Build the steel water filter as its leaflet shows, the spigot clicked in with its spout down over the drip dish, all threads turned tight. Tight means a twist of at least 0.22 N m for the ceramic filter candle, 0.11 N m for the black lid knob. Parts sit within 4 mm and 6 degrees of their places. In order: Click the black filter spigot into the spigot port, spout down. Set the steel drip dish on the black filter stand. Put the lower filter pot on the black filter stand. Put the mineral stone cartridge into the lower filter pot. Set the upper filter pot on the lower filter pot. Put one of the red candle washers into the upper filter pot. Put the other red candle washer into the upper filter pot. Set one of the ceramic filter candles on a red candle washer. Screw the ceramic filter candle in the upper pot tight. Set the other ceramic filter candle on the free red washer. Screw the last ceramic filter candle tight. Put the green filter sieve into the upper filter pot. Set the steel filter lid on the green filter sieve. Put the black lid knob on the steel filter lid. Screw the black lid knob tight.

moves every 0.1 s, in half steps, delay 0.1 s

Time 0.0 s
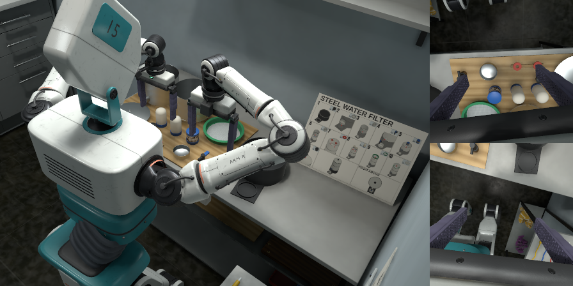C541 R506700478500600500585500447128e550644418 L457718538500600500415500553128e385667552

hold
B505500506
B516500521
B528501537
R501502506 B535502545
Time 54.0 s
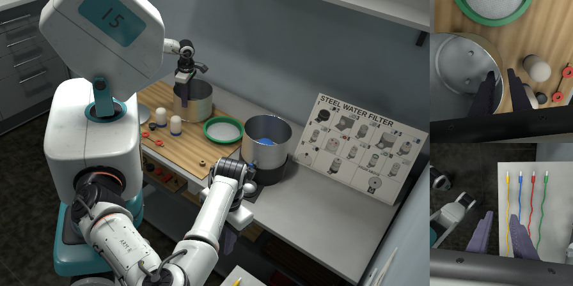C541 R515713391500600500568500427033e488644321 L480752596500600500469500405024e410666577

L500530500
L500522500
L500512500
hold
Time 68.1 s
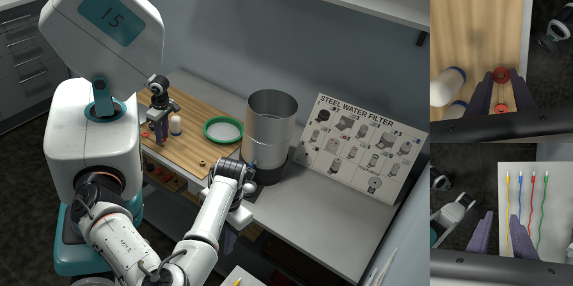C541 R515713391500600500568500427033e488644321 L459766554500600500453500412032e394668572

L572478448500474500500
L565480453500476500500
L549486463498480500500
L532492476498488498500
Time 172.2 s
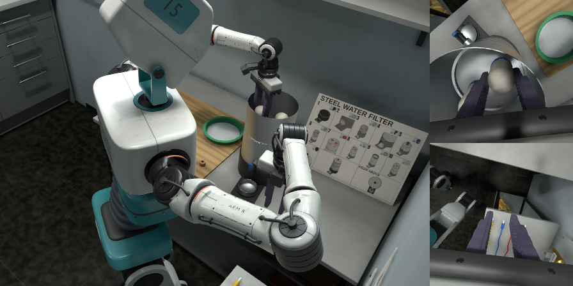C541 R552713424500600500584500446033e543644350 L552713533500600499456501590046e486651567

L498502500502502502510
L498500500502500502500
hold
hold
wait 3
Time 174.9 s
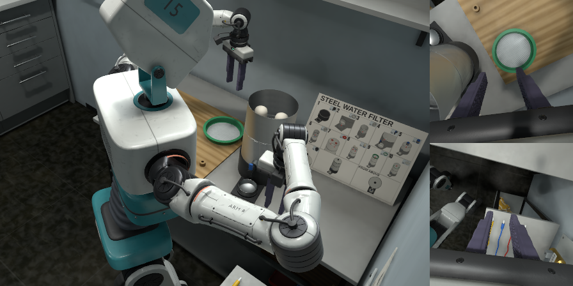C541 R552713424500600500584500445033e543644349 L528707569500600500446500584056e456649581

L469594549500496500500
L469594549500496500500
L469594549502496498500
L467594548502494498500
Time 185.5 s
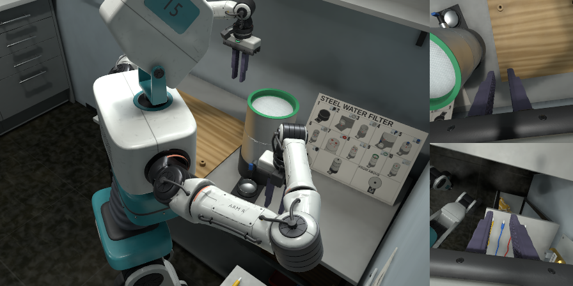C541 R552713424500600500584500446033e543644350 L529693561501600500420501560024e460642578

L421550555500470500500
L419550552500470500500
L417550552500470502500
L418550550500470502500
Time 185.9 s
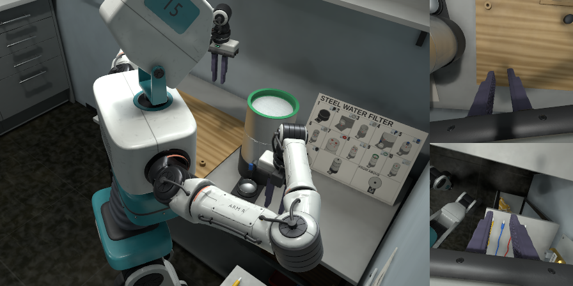C541 R552713424500600500584500446033e543644349 L511704573502600500409501541024e440650584

L416548548500470502500
L415548543500472502500
L414550541502472502500
L412550541502470502500
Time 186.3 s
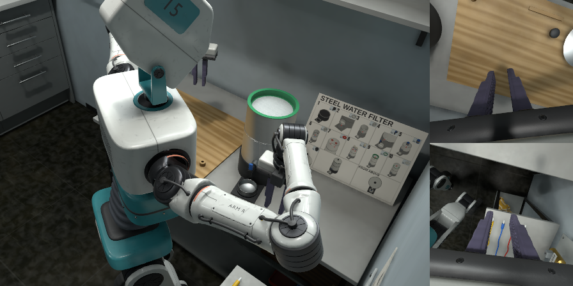C541 R552713424500600500584500445033e543644349 L492715584501600500402501519024e420660583

L412550539500470500500
L411550536500470500500
L411548534500470502500e431538461
L409548532500470502500e432540455
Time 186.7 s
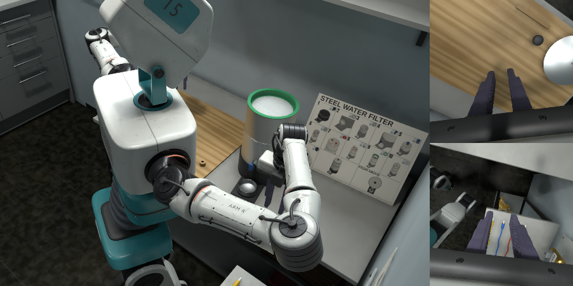C541 R552713424500600500584500446033e543644349 L472727592501600500400501495024e401669577

L410550530500470500500
L408550528502472500500
L407548525502472502500
L405548523500470502500e448522444
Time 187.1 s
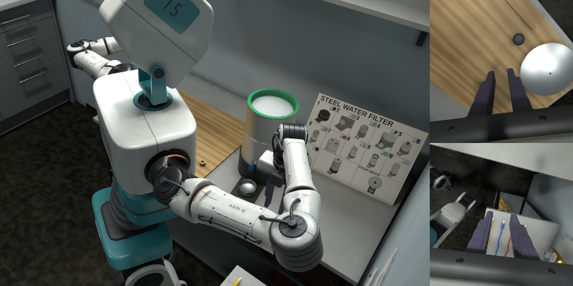C541 R552713424500600500584500445033e543644349 L452738599501600500404501473024e387677566

L406548521500470500500e455524443
L406548519500470500500e461522445
L404548517500472502500e466518448
L411548514502474502500e471512453
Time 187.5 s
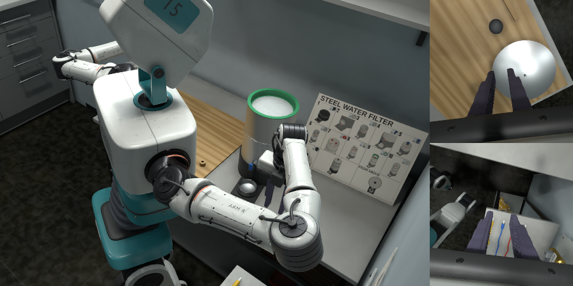C541 R552713424500600500584500446033e543643350 L431749603501600500412501452024e376682553

L420546510502476502500e478510461
L446542505500484500500e487510473
L473536502500492500500e495508487
L491520502
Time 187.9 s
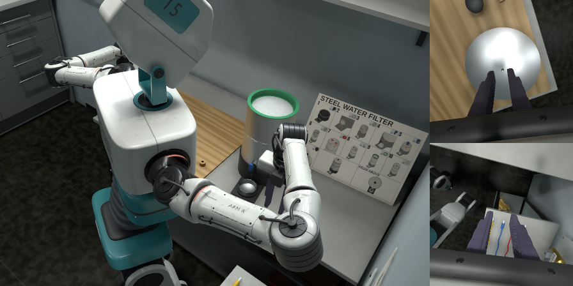C541 R552713424500600500584500445033e543643350 L416759605501600500421501439024e372685545

hold
L500500500
hold
L500502500
L500514500
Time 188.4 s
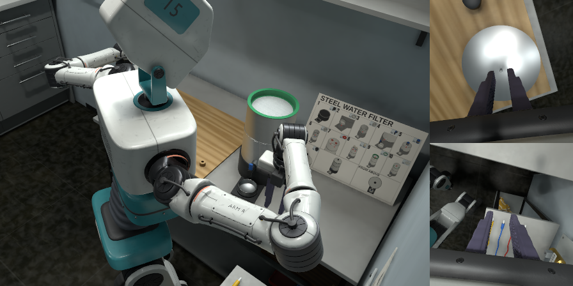C541 R552713424500600500584500445033e543644350 L416760605500600500421500439024e372685544

L500526500
L502530502
L502530500
L500524500e502510498
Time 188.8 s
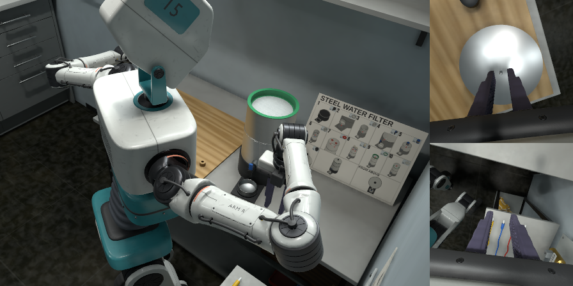C541 R552713424500600500584500446033e543644350 L416765605500600500421500439024e372686545

L500516500e502510498
L500510500
hold
hold
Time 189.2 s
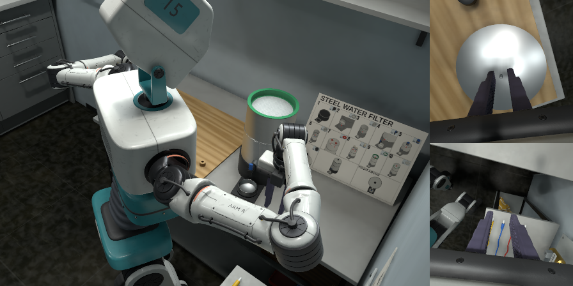C541 R552713424500600500584500446033e543644350 L416769605500600500421500439024e373687545

hold
L500500500502500500476
hold
hold
hold
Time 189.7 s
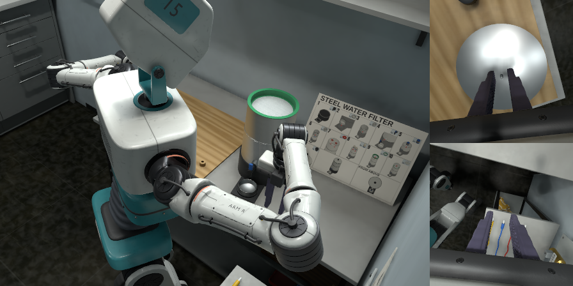C541 R552713424500600500584500445033e543644350 L416769605500600501421501439022e372687545

hold
hold
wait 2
L506478499498498500500
L516454501498496500500
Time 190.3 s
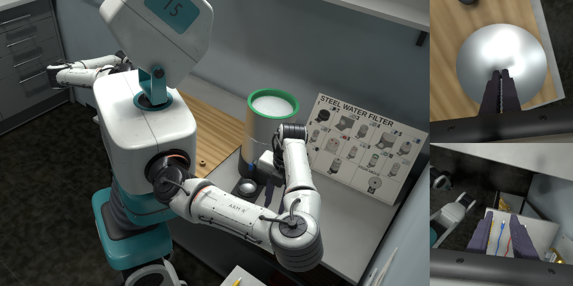C541 R552713424500600500584500445033e543644350 L416769605500600501421500439005e372687545

L536442504500490500500e507492516
L557438502500484500500e517498528
L575440502500480500500e526494542
L588444500500478500500e534490552
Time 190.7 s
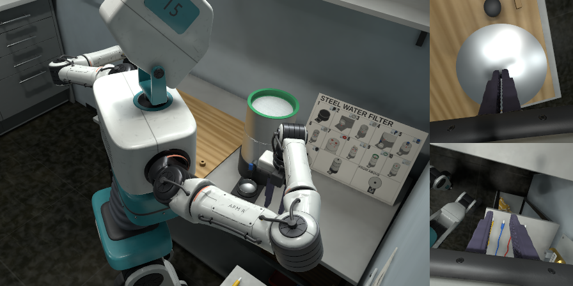C541 R552713424500600500584500445033e543644350 L428754605500600500429500430005e376685551

L593446497500476500500e539488555
L591446495500476500500e542484554
L590444492500476500500e548480555
L590444490500474500500e550474554
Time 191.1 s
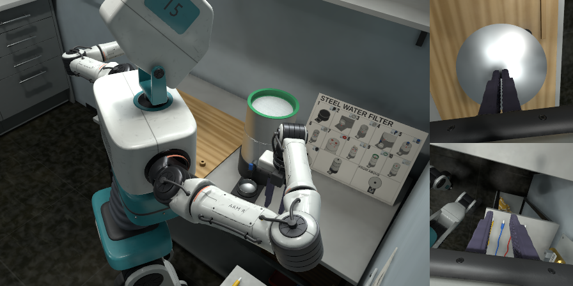C541 R552713424500600500584500445033e543644350 L445744605499600500441500419005e383682561

L589444486500474498500e555472550
L587444484500474498500e556468547
L588444482500474498500e562462546
L586444479500474500500
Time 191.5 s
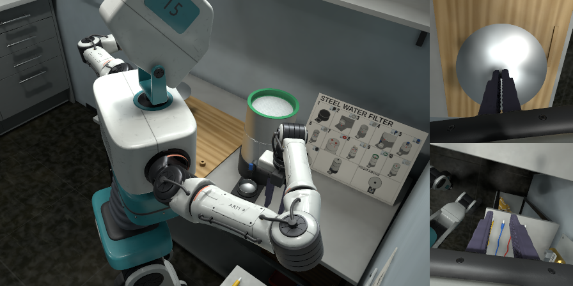C541 R552713424500600500584500446033e543643350 L465731601499600501459500409005e395676572

L585442477500474500500
L585442473500474498500
L584442471500472498500
L580442468500472500500
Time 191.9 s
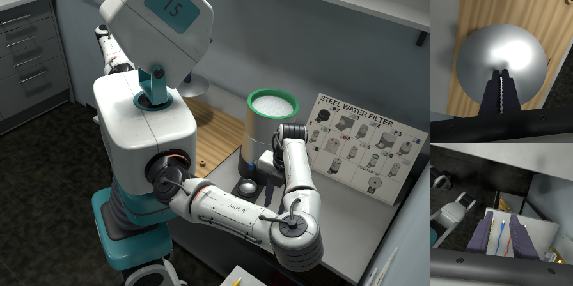C541 R552713424500600500584500445033e543644350 L484719596499600501478500402005e410666581

L579442464500474500500
L580440462500474498500e574448508
L579440457500474498500e573446501
L577442455500474498500e575448495
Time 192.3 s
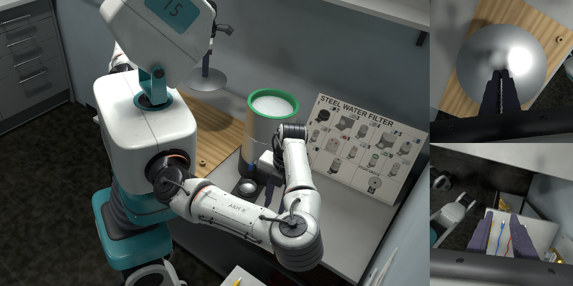C541 R552713424500600500584500446033e543643350 L502705588499600500499500400005e427655584

L575442455500474500500
L574442452500472500500
L570442447500474498500
L567444445500474498500
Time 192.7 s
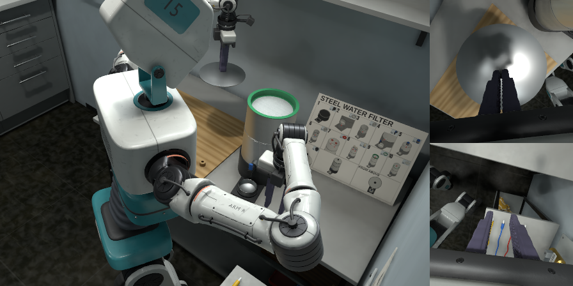C541 R552713424500600500584500446033e543643350 L519693577498600500520500402005e445643582

L565452444500474498500
L565464442500474500500
L567480434500474500500
L571492427500472498500e566474459
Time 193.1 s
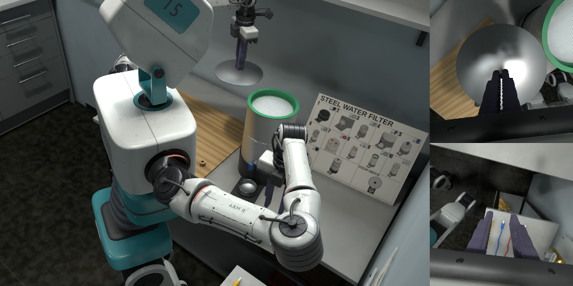C541 R552713424500600500584500446033e543643350 L534683564498600500539501408005e461635575

L570496423500470498500e565476454
L566496418500470500500e568482449
L565498416500472500500e565488446
L563498417500472498500e561488443
